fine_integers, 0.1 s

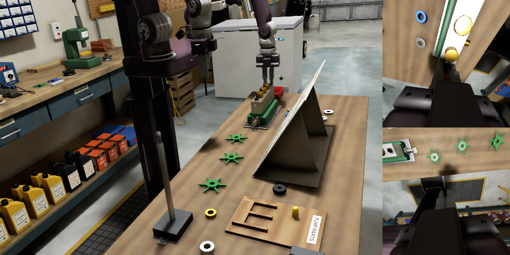R 279 -249 1078, 0 0 -100, 8 -100 0, 5. L 400 131 929, 0 0 -100, -99 -13 0, 17. Base. Camera 772 -1285 1385, -44 80 -40, 89 44 -11
27909,-24938,107788,-31367,-1206,61,526,39963,13135,92942,23648,-20678,45,1681,0,0,0

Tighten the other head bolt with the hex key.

27921,-24933,107794,-31365,-1205,57,0,39967,13129,92961,28138,-13978,26,1680,-7,16,0
